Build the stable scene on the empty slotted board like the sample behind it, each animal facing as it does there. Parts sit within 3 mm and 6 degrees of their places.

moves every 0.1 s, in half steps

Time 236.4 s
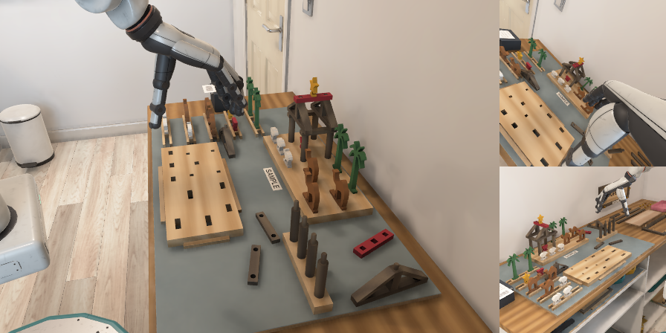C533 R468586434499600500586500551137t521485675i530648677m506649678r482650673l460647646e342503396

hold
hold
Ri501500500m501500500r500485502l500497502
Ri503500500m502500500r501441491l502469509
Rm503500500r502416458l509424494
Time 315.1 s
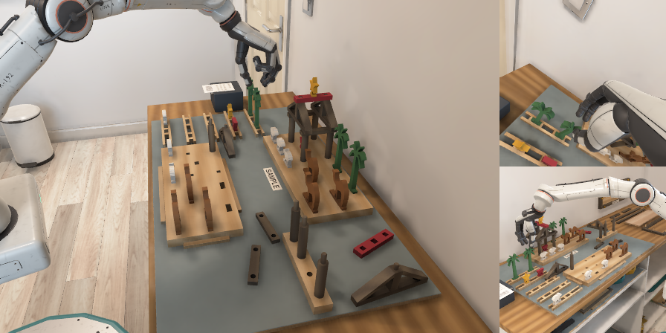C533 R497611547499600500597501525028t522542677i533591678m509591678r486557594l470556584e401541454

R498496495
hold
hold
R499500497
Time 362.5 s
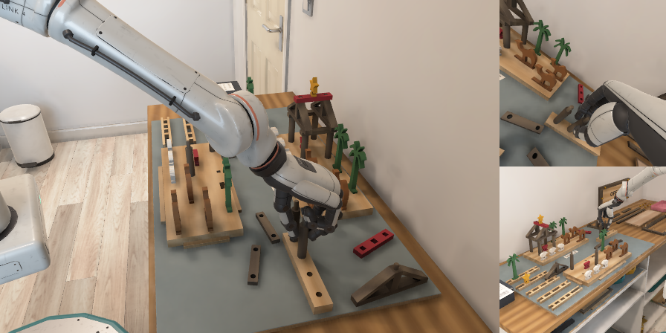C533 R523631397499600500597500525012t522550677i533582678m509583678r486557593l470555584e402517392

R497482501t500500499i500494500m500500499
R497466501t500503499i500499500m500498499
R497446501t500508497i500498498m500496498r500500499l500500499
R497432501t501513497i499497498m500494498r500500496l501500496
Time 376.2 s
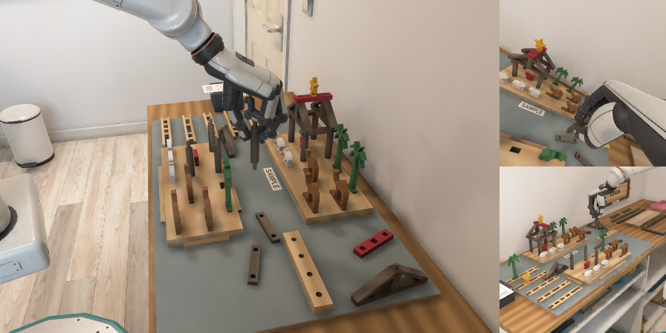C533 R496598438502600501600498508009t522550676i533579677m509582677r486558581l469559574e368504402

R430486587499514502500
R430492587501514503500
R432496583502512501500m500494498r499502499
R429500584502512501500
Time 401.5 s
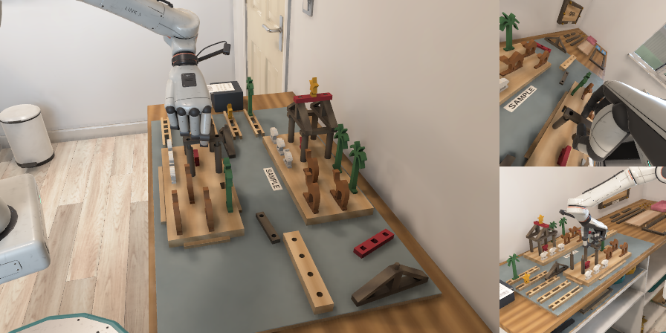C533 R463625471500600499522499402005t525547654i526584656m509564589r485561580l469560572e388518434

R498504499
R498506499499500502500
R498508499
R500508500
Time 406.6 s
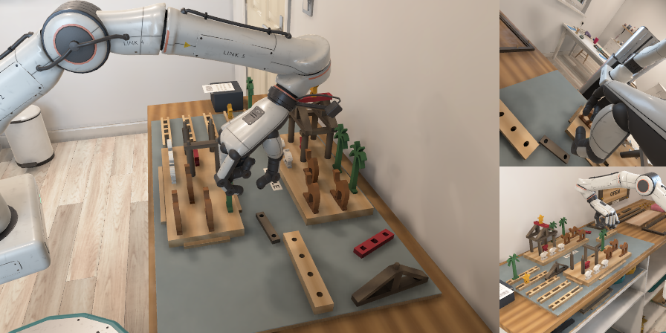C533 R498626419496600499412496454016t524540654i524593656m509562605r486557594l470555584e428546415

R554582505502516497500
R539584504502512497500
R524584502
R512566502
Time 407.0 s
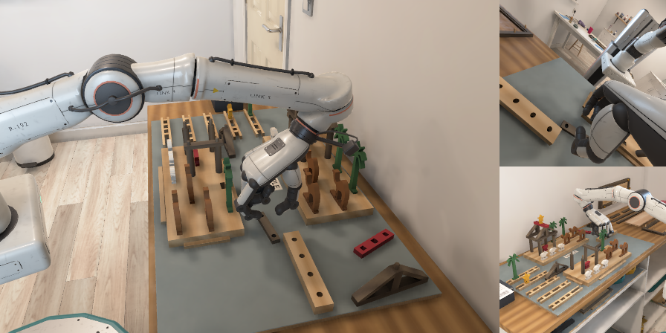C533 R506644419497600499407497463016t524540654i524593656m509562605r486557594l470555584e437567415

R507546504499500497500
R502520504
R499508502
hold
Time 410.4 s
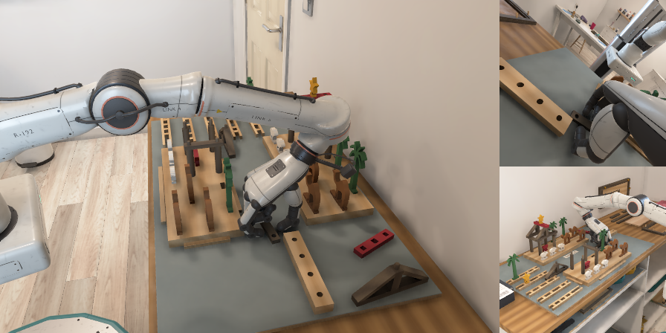C533 R507656420498600500407498463016t524540654i524593657m509562605r486557594l470555584e439573415

hold
Rt500504500i501495500
Rt500502500i501494500
Rt500502500
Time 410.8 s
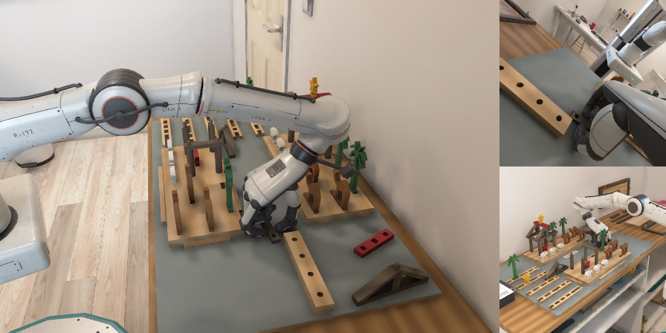C533 R507656420498600500407498463008t524545655i525587657m509562605r486557594l470555584e439573415

Rt500502500i500495500
Rt500499500i500499500
Rt500501498i500497498m500500499r500500499l500500499
Rt501503498i501495498m500500496r500500496l501500496
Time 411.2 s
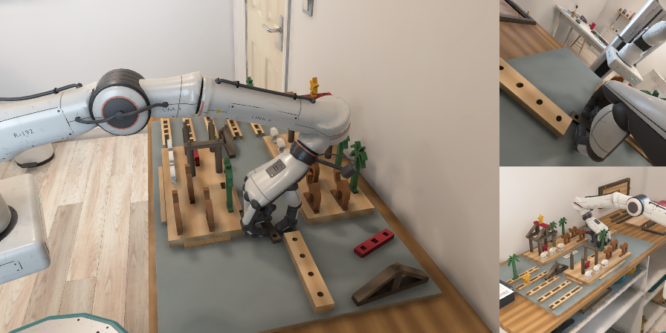C533 R507656420498600500407498463006t524546654i525584656m509562604r486557594l470555584e439573415

Rt501505497i501494497m500500495
Ri501495498m500500495r500500496l501501496
Rt500506498i501495498m500500495r500500496l501501496
Rt500506499m500500496r500500496
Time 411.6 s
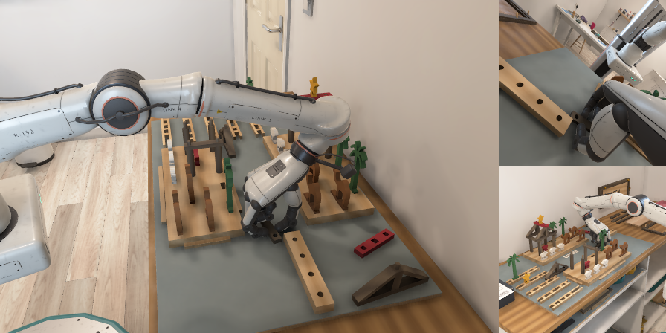C533 R508656420498600500407498463005t525546654i526583656m509562598r486557588l470556578e439573415

Rm500500496r500501496l501501497
Rm500500496r500501496l500501497
R496486500
R496470500m500500496r500501496l500501497
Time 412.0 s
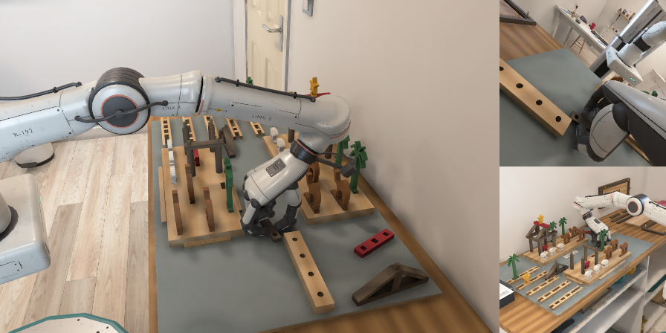C533 R507654420498600500407498463005t524547654i526583656m509562593r486557584l470558575e438572415

R497442501
R496418502500498500500m500501497r500501497l500501498
R490402510499494502500
R481396521499490502500m500502498r499502498l500501499
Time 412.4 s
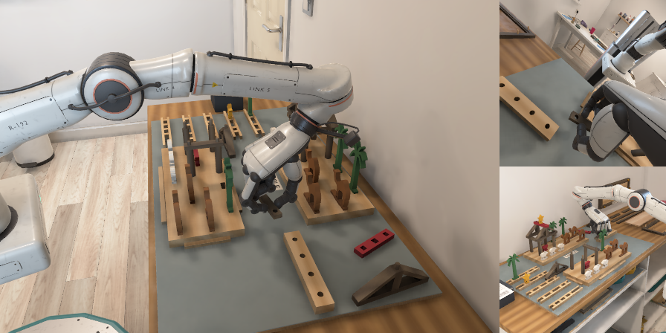C533 R507636422498600500409498459005t524547654i526583656m509563590r486558581l469559573e436565416

R471404539498482499500
R461412556498472499500
R452432574499464502500r500502499
R446448584498458503500
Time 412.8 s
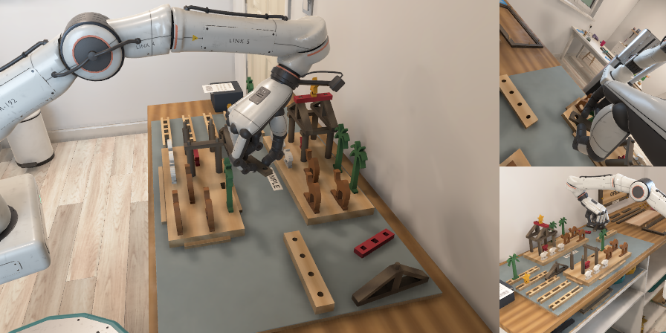C533 R499619435499600500420499440006t524547654i526583656m509564589r486561579l469559572e428549422

R442468591498456503500
R441480596499454502500
R439488596500452500500
R440492595500452500500
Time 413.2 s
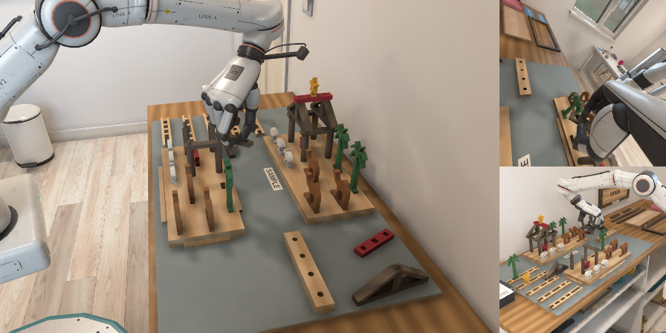C533 R486615456499600498447498416006t524547654i526583656m509564589r486561579l469559572e415538433

R441492596500452500500
R443492597500452500500
R445492593500452500500
R442492594502452501500
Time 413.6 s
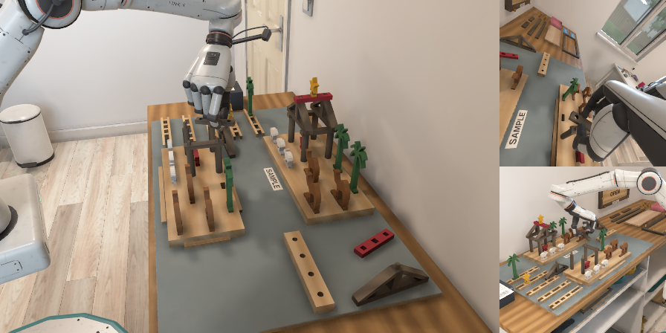C533 R474614477499600497481497402006t524547654i526583656m509564589r486561579l469559572e403532441

R442494594502454501500
R442498594502452501500
R450512584502456501500
R459530569503464499500
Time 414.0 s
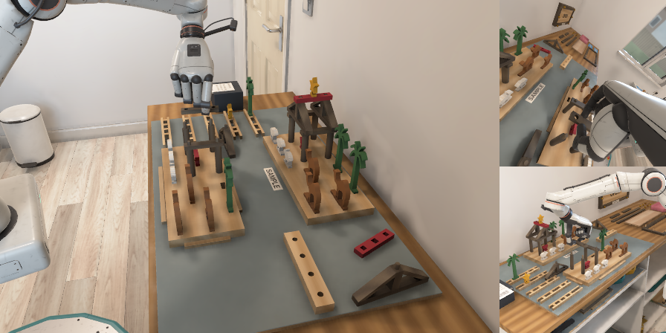C533 R462616496499600497515497401006t524547654i526583656m509564589r486561579l469559572e393530448

R474540543503478499500
R486536520502490501500
R496522502
R499508497503500499500
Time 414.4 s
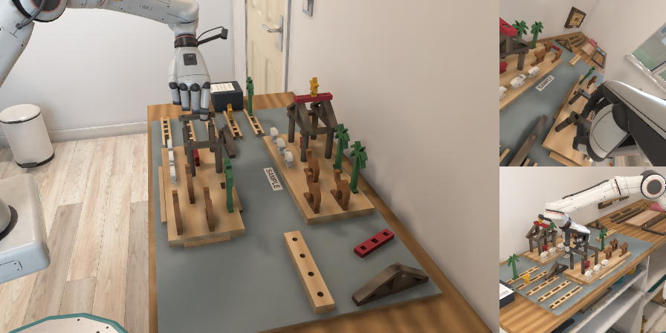C533 R459623501499600497523497403006t524547654i526583656m509564589r486561579l469559572e391531451

hold
hold
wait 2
R500498496
R501498494
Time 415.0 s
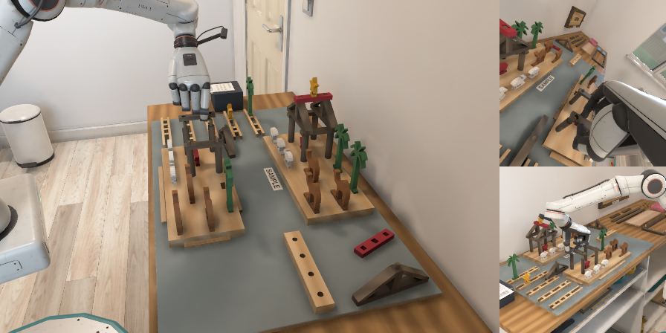C533 R459622501500600498523498403006t524547654i526583656m509564589r486561579l469559572e391531451

R501498494
hold
hold
R499500497
R500502496
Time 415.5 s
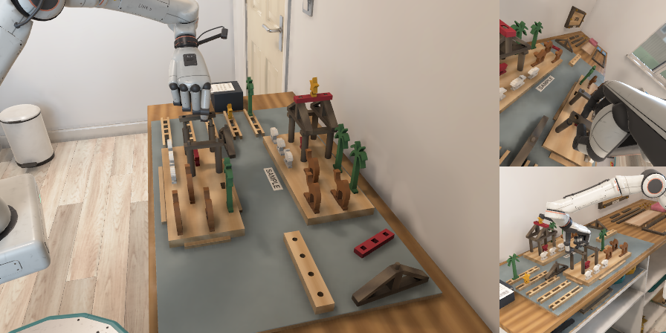C533 R460622500500600498523498403006t524547654i526583656m509564589r486561579l469559572e391531451

R500502496502500501500
R500504496
R499504497503500499500
R499504497
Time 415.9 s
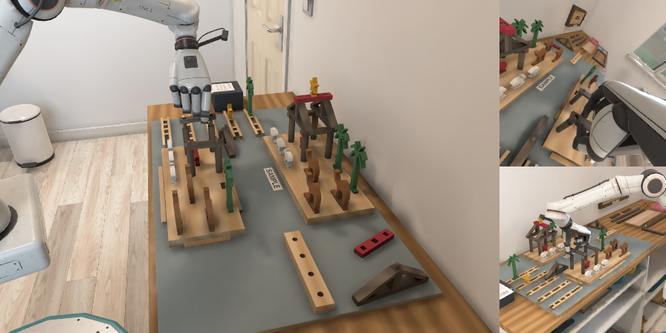C533 R460624500500600499523499403006t524547654i526583656m509564589r486561579l469559572e391531450

R499502497
R499502497
R499504497
hold
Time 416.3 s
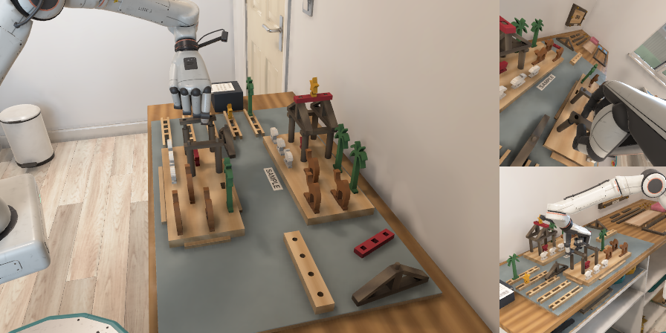C533 R460625500500600499523499403006t524547654i526583656m509564589r486561579l469559572e391531450

Rt502505498
hold
hold
hold
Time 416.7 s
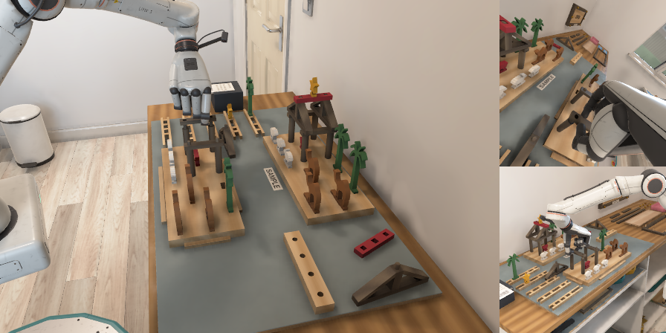C533 R460625500500600499523499403006t525547654i526583656m509564589r486561579l469559572e391531450

R499502497
R499506497501502503500
R499508497
R501508498
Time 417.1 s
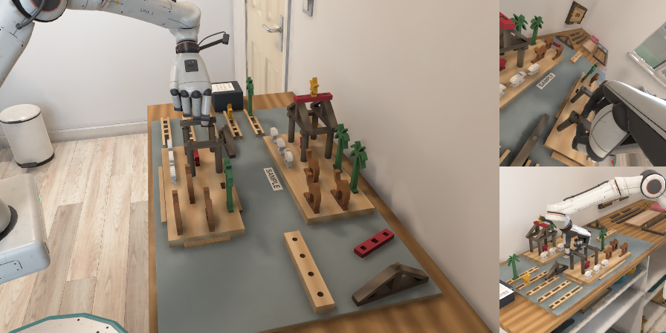C533 R460626500499600499522500402006t525547654i526583656m509564589r486561579l469559572e392531451

R499506497
R499506497
R499506497
R499508497
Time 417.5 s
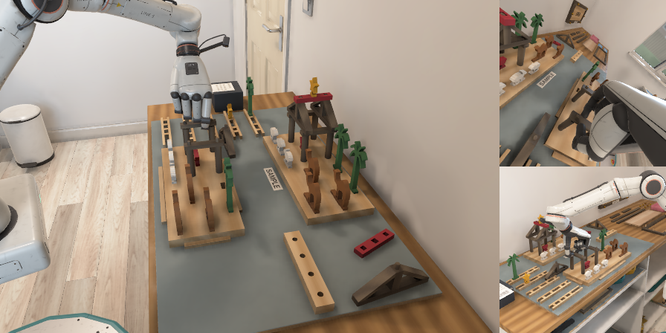C533 R460628500499600499522500402006t525547654i526583656m509564589r486561579l469559572e392532451

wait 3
Rt500504499i500496499
Rt500501500i500499500
Rt500499500i500501500
Rt500498500i500501500
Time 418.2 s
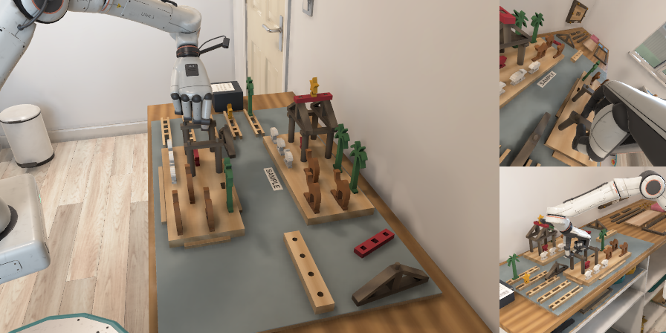C533 R460629500499600499522500402008t525546655i526584657m509564589r486561579l469559572e392532451

Rt500498500i500502500
Rt500498500i500503500
Rt500494500i499508500m500499503r500499502l500499502
Rt500495500m500498509r500498506l500498505
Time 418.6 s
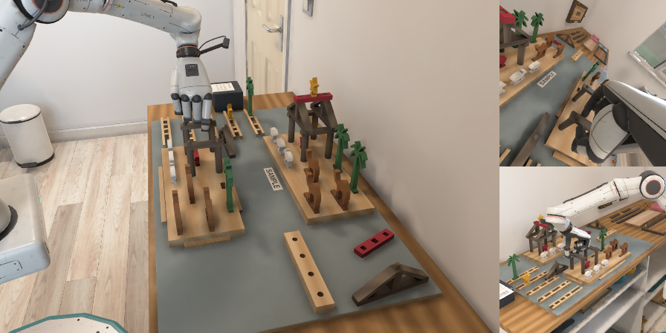C533 R460629500499600499522500402014t525541654i525590657m509563590r486560580l469559573e392532451

Rt499497500m500498512r500495507l501496506
Rt499500500m500498510r500498508l501498507
Rm500500507l500500505
Rm500500505r500500506l500501504
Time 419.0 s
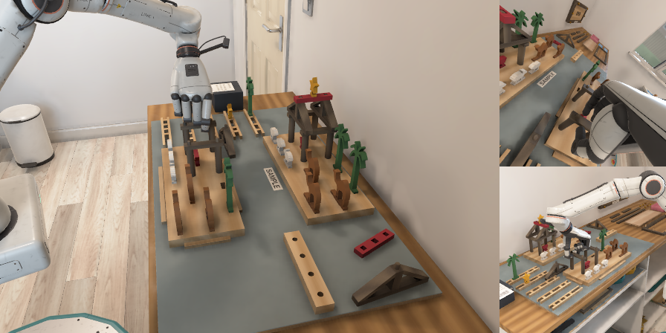C533 R460629500499600499522500402016t524540654i524593657m509561603r486558589l469556581e392532451

Rr500500503l501500502
Rr500500503l501500502
R499496497r500500502l501499502
hold
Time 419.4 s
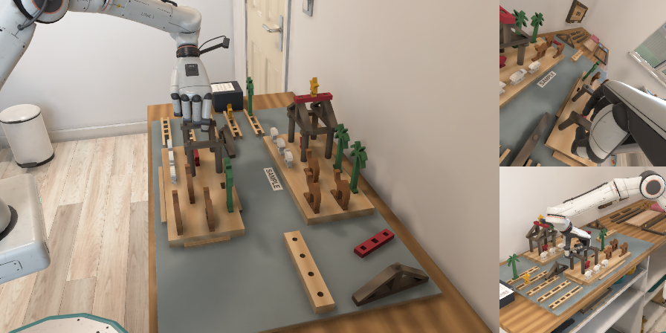C533 R460629500499600499522500402016t524540654i524593657m509561605r486557593l470556584e392532451

R499496497
R499492497
R501484498
R501474498
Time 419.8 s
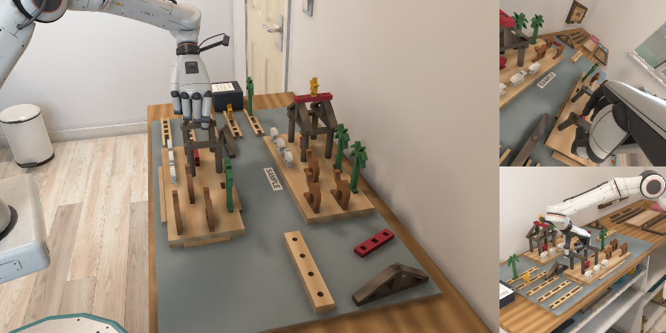C533 R460627500499600499522500402016t524540654i524593657m509561605r486557594l470556584e392532451

R499470497
R499468497
R499472497
R499478497
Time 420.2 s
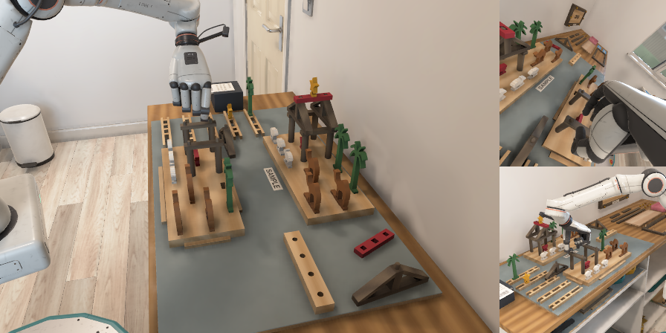C533 R460621500499600500522500402016t524540654i524593657m509561605r486557594l470556584e391530450

R499484497
R499486497
R499488497
R499492497
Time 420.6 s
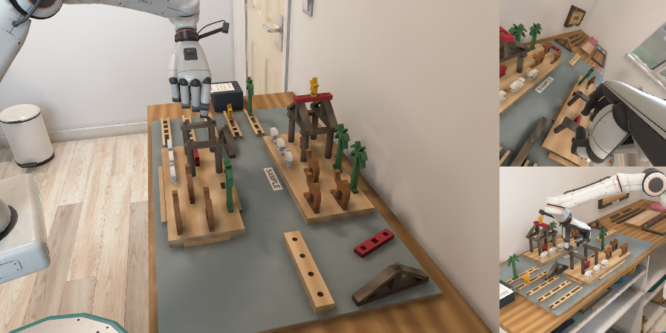C533 R460618500499600500522500402016t524540654i524593657m509561605r486557594l470556584e391530449

hold
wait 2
Rt500496506i499507509m499500508
Rt500480519i500525520m498509536
Rt499460522i504543520m498544563
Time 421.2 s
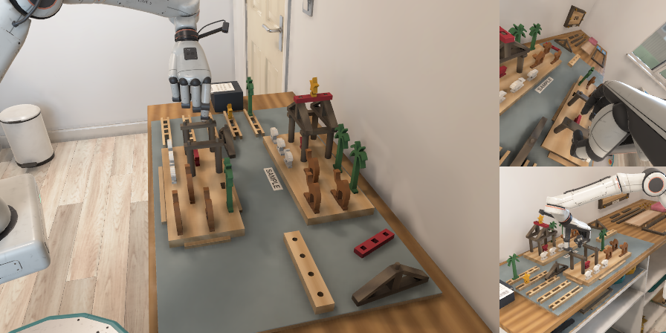C533 R460618500499600499522500402038t524528668i524611673m507563629r486557594l470556584e391530449

Rt500454514i506544510m498578561
Rt498464502i506524501m501570534
Rt498482498i506511498m502546509
Rt498493498i505504499m502519500
